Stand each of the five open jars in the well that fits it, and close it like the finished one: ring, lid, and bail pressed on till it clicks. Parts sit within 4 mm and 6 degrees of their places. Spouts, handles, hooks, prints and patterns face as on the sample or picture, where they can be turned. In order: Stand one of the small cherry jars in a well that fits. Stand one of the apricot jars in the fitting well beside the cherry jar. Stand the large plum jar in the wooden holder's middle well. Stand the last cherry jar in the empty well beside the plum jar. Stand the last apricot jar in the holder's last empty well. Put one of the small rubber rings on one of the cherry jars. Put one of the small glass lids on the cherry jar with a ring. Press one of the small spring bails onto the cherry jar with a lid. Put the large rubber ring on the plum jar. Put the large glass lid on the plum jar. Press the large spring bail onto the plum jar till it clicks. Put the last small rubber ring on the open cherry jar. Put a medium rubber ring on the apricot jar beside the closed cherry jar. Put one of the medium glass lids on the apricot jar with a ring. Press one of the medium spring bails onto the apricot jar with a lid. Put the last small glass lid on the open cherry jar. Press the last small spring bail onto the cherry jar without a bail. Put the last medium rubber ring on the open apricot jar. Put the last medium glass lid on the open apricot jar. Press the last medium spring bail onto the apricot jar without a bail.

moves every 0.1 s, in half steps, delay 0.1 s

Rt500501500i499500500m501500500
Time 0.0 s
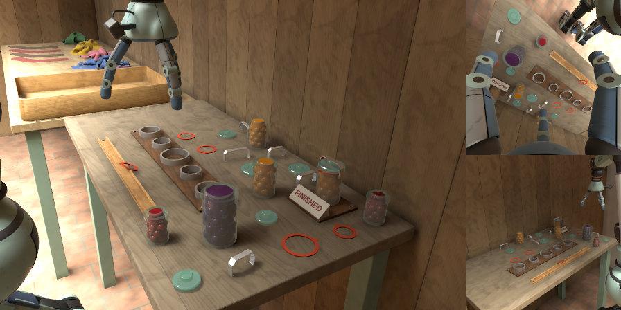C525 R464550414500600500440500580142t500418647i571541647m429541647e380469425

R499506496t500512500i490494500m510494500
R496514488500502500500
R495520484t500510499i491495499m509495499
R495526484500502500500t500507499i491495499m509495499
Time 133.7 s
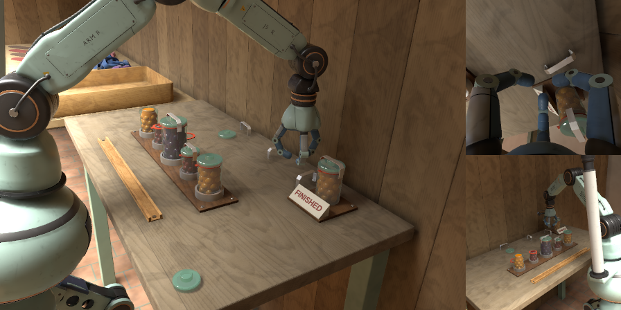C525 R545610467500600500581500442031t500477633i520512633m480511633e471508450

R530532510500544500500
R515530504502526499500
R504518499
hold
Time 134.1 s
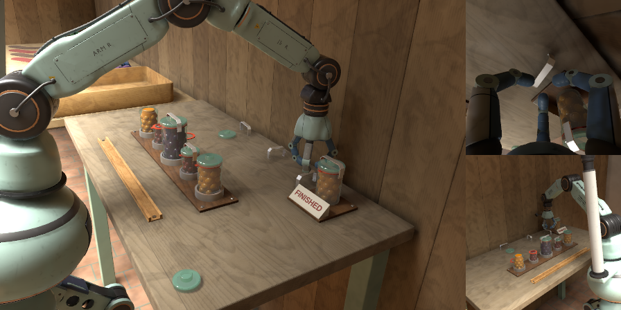C525 R550616468500600500562500422031t500477633i520512633m480511633e474514451

R498500501500500500500
hold
R500500500
hold
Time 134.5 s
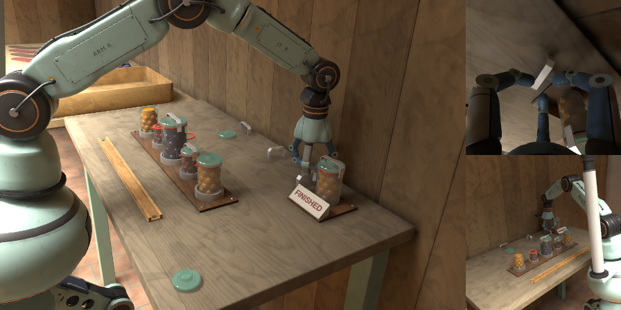C525 R550617469500600500561500421031t500477633i520512633m480511633e475514451

R502508499
R502514499
R502514499
R500512500
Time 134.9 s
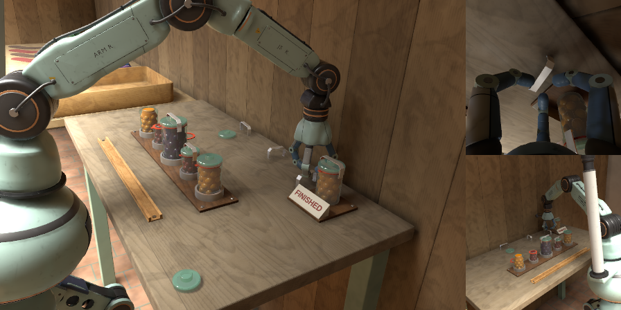C525 R551619468500600500561500421031t500477633i520512633m480511633e475515451

R500508500
R500506500t500505500i496498500m504498500
R500504500
Rt500505500i495498500m504498500
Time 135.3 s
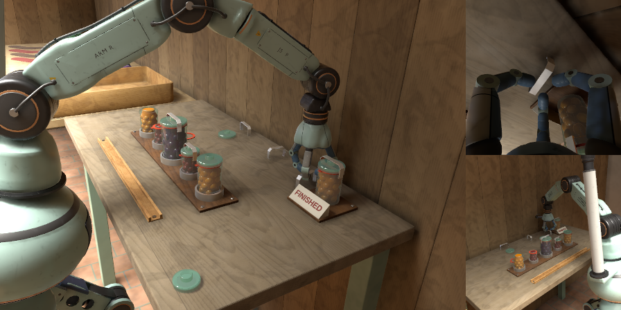C525 R551620468500600500561500421027t500479633i519511633m481511633e476516451

R500502500t500504500i495497500m504498500
Rt500503500i496497500m504498500
Rt500503500i496497500m504498500
Rt500499500i495497500m504497500
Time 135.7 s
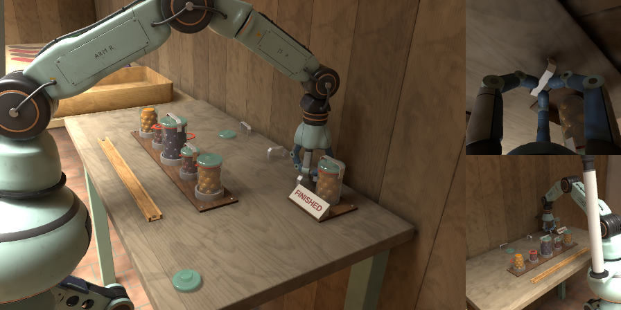C525 R551620468500600500561500421016t500484633i514508633m486508633e476516451

Rm504497500
Ri495497499m505497499
Ri495497499m505497499
Ri495497499m505497499
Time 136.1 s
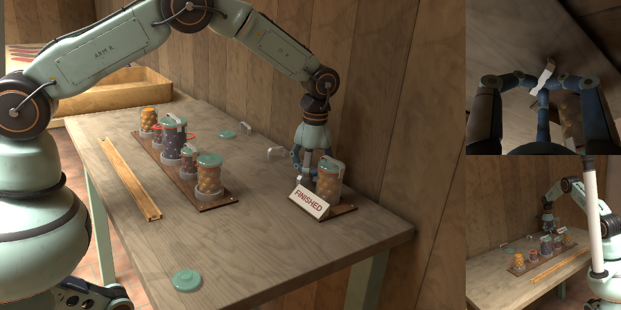C525 R551620468500600500561500421012t500482633i510506633m490506633e476516451

Ri495497500m504497500
Ri496497500m504497500
R500498500t500503499i498498498m501499499
R498486501500498500500t500505497i496497495m504497496
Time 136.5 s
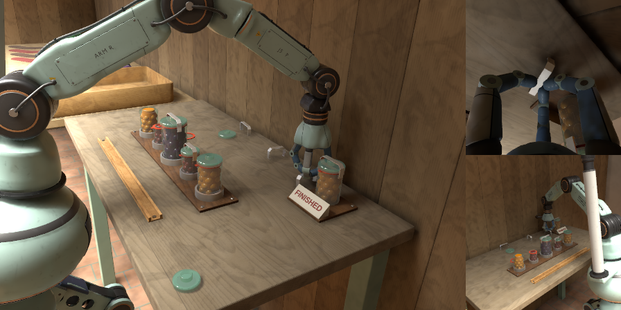C525 R551620468500600500561500421008t500481633i507505634m493504634e476516451

R492468499500492500500
R468450491500478500500t500506497i495497496m505497496
R442440483500462500500
R422440479500448500500
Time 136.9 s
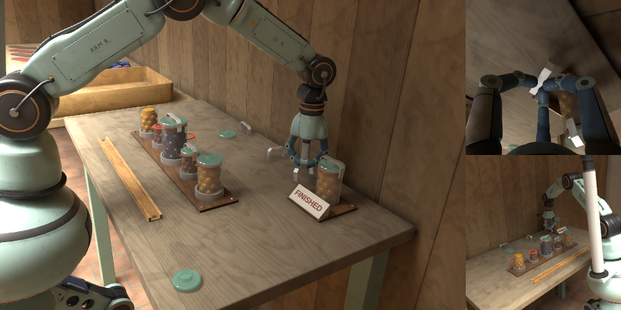C525 R546612467500600500570500429007t500482633i507504633m493504633e472511450

R409446476500438500500
R405452474498434501500
R404454475498432501500
R404456475498430501500
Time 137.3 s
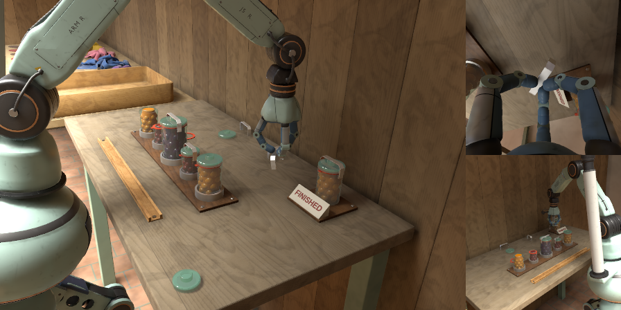C525 R524600461501600500596499474007t500482634i507504633m493504633e452488446

R402458473500430503500
R400460473500432503500
R400462473498436501500
R401468475498442501500
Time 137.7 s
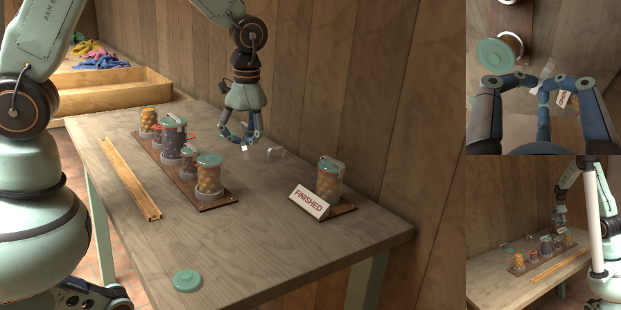C525 R505592456501600501598499517007t500482634i507504633m493504633e438479443

R408478477498448504500
R437500483498464504500
R468520491498482501500
R489518498
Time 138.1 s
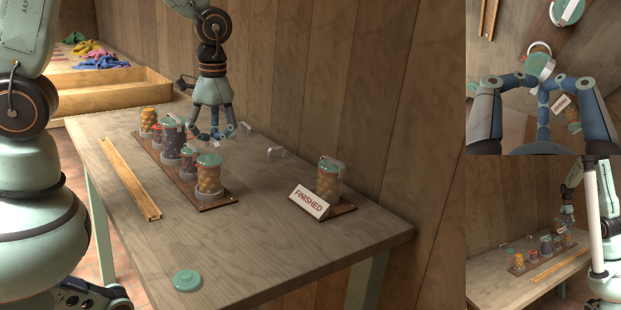C525 R488590452501600500587499549007t500482634i507504633m493504633e422472439

R497506500500498503500
R500500500
hold
hold
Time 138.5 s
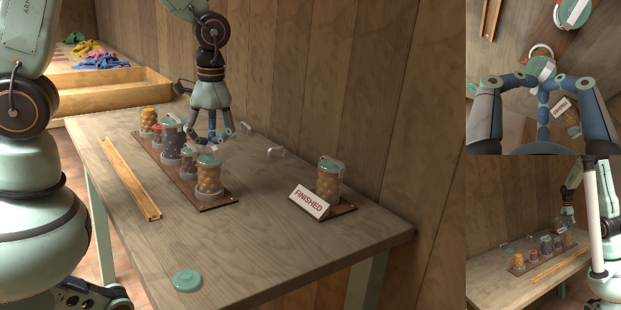C525 R488591452500600500587500549007t500482634i507504633m493504633e423472439

R503506500502502499500
R504512499
R503516498
R502518499
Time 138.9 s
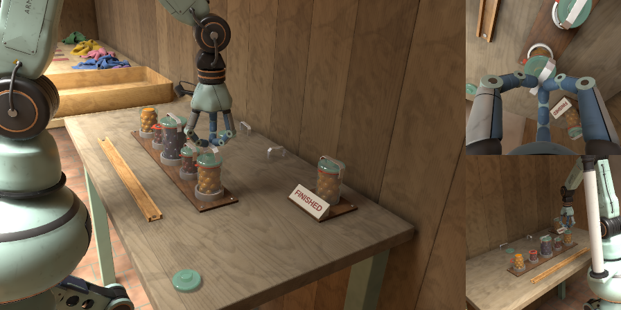C525 R489593452500600501587500549007t500482634i507504633m493504633e424473440

R500520500
R500518500
R500516500
R500512500
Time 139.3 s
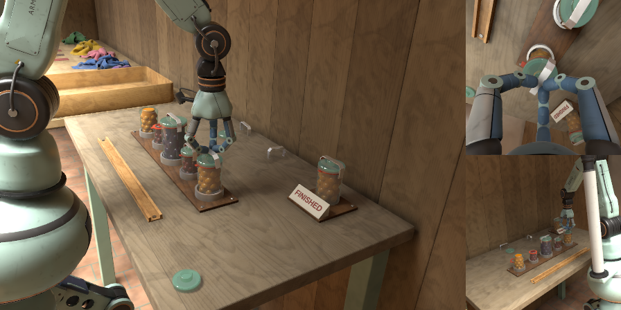C525 R489597452500600500587500549007t500482634i507504633m493504633e426474440

R500512500
R500514500
R501516502
R501520502
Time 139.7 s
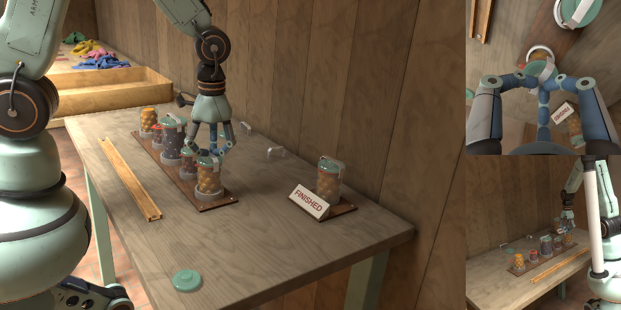C525 R489599452500600500587500549007t500483632i507505633m493505633e428474441

R501522502
R501522502
R501522502
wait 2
R501518502t500507499i492495496m508495496
R501514502t500508498i491494495m509494495
R501510502t500505499i496497497m504497497
R501506502t500499501i506503500m494503500
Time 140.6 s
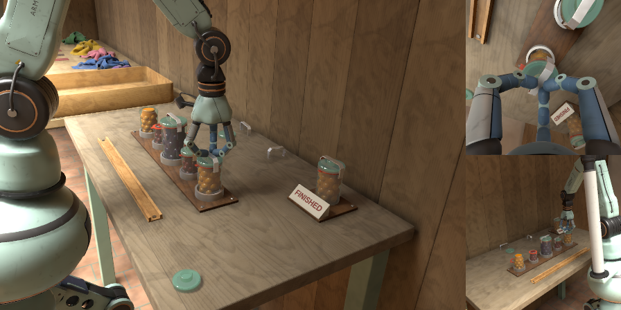C525 R489599452500600500587500549007t500482631i507505632m493505632e428474441

R501504502t500495501i513507501m488506501
R501502502t500494502i515507501m486507501
R501498502t500493502i514507501m487506501
R500498500t500494502i506503500m495503500
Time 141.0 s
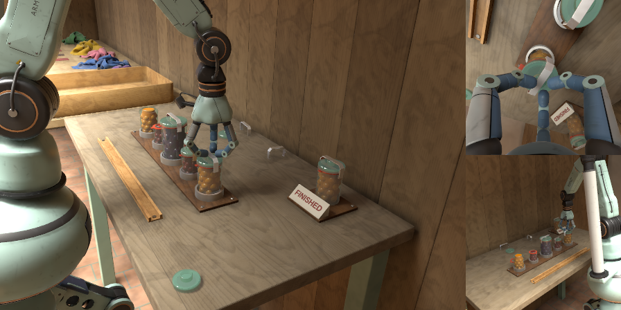C525 R489599452500600500587500549026t500479631i518511632m482511632e428474441

R500498500i501501500m499501500
R500496500t500499501
R500490500t500502500i499499500m501499500
R499482498
